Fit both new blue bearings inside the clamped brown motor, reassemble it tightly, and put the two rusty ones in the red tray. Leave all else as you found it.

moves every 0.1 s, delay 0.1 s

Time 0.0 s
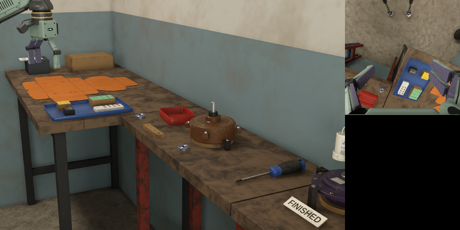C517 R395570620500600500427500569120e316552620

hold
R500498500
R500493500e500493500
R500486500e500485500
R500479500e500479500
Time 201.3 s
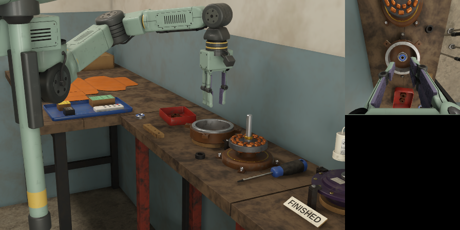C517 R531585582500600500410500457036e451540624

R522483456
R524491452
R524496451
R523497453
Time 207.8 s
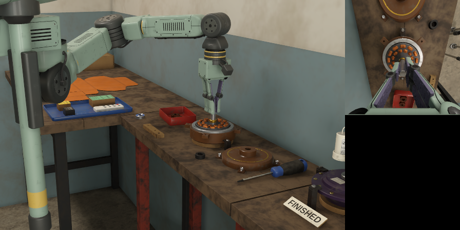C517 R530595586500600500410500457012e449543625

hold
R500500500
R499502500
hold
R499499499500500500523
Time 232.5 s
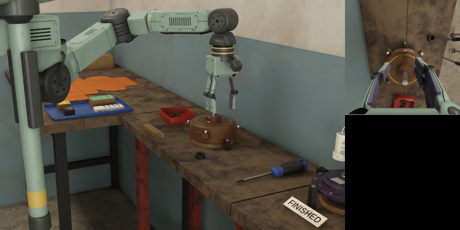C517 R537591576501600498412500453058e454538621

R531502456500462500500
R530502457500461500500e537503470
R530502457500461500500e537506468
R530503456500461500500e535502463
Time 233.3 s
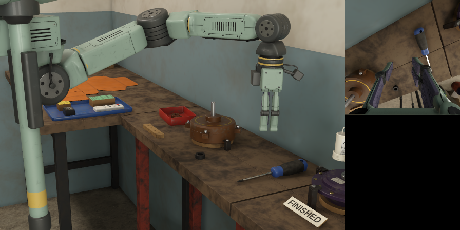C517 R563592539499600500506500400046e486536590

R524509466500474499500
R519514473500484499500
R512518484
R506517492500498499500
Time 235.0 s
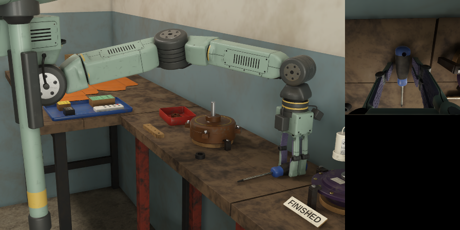C517 R574616523500600500541500409046e498549572

hold
R500500500500500500484
hold
hold
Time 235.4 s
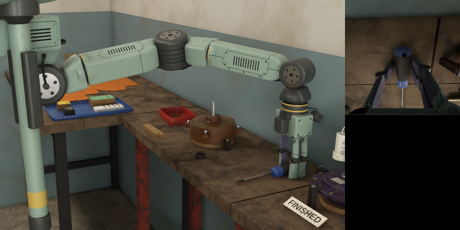C517 R574617523500600500541500409044e498550572

hold
hold
hold
hold
R500500500500500500497
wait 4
R499489499500502499500
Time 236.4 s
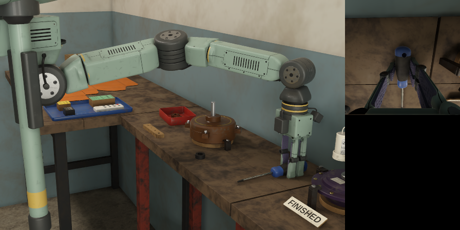C517 R574617523500600500541500409032e498550572

R498480499500504498500
R498477499499510497500
R499481500499514495500
R499484501499517494500
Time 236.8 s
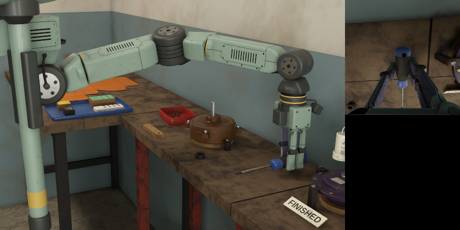C517 R574611523503600499534499406032e497546574

R499484503499517495500
R500485506499517495500
R500487509499517495500
R500489512499517494500
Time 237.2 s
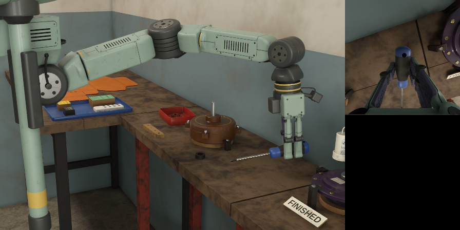C517 R573604524511599497509496401032e494542580

R500491513499517494500
R500492514499516495500
R501493514498516495500
R501493515498517494500
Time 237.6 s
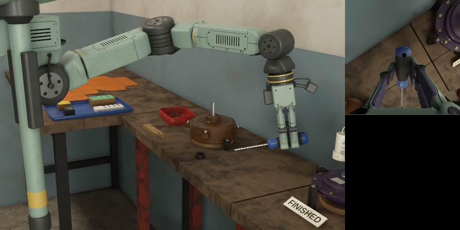C517 R573600530518598492483495402032e489541588

R500493514499517495500
R500493514499517495500
R501493514499517494500
R501493515499517494500
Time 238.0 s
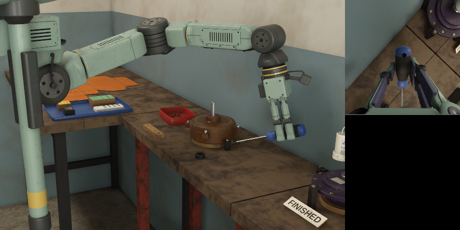C517 R573597536523596484458495409032e485543596

R499493515499516495500
R497494516499515495500
R495494518499513496500
R490495520500507498500
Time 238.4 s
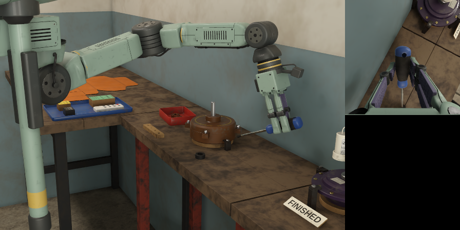C517 R573594543527594477437499422032e480546604

R485495520
R485486516502500502500
R486476514504500505500
R486472513506500507500
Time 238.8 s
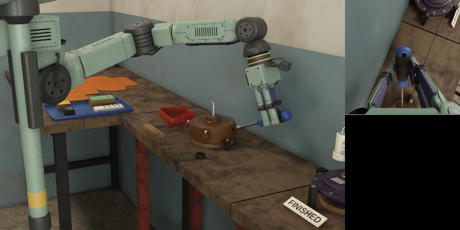C517 R568590551526593476432500426032e474545610

R485474514506500507500
R483477515506500507500
R481479518506500507500
R479481519506500507500
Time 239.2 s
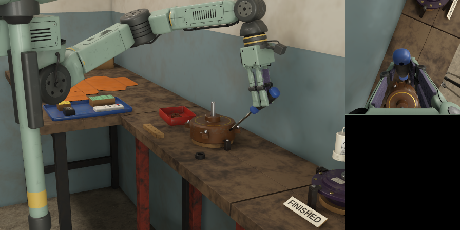C517 R561579557517597484432500426031e472536608

R479483520506500506500
R478487521506500506500
R477491522506500507500
R475494523507500507500
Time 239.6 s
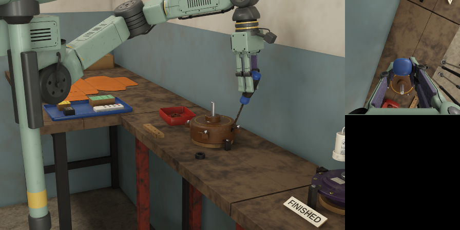C517 R552572565509599492432500426031e467530609

R477497522506500506500
R486498513503500504500
R496497504501500502490
R500486500501500501490
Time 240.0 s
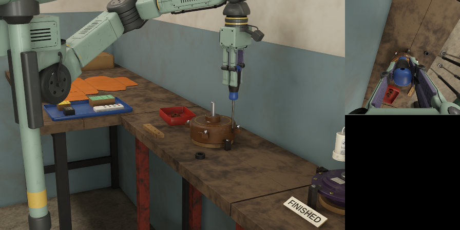C517 R543570573501600499432500426031e462527611

R500475500501500500490
R500479500
hold
hold
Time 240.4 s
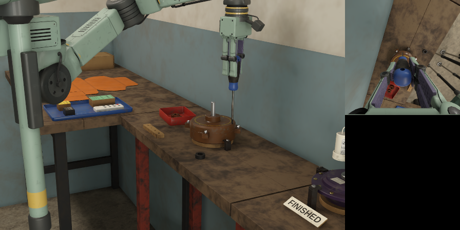C517 R543562574500600500432500426030e463524609

hold
hold
hold
hold
R505497505500476500500e504499497
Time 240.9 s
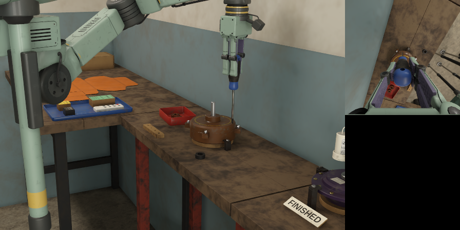C517 R543562573500600500432500426030e463524608

R511495510501452500500e508500494
R513497514501443501500
R512500514501443500500
R507499509501443500500e503500497
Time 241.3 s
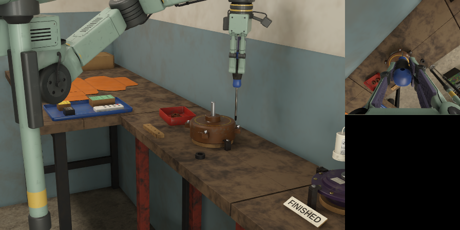C517 R547561577498600501482500402030e465523606

R502499504500443499500e501502501
R500500501500442500500e500504502
R499500501500443500500
R499500500500443500500e497497500
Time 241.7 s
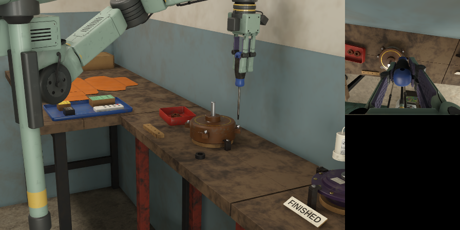C517 R548561580498600500562501422030e466524606

R499500500500443500500e499502503
R499502500500442500500e499503504
R499505500500442500500e499506505
R499506500500443500500e497502503
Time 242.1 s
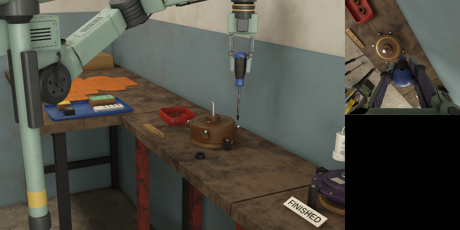C517 R548562580499600499600501496030e465524607

R499505500500448500500e495495500
R499503499500467500500
R500501499500487500500
R500500500
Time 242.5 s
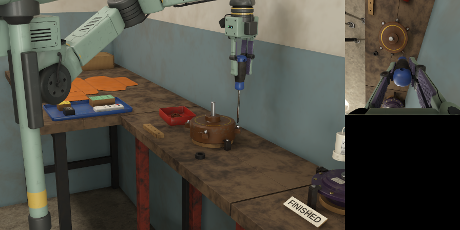C517 R548564580500600499579500562030e463523607

hold
hold
R500501500
R501503500500500499500
R501504500
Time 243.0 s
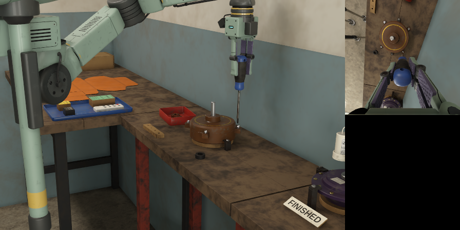C517 R548564580500600499578501563030e463523607

R500503500
R500503500
R500504500500504500500
R500504500500523500500
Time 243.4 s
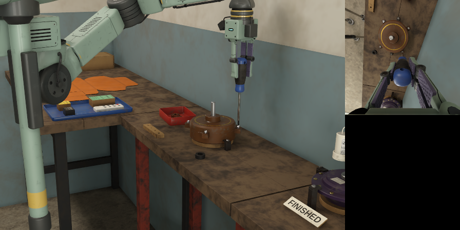C517 R548566580501600499578500563030e463523608

R500503500500544500500
R501502500500555500500
R501501500500557500500
R501501500500557500500
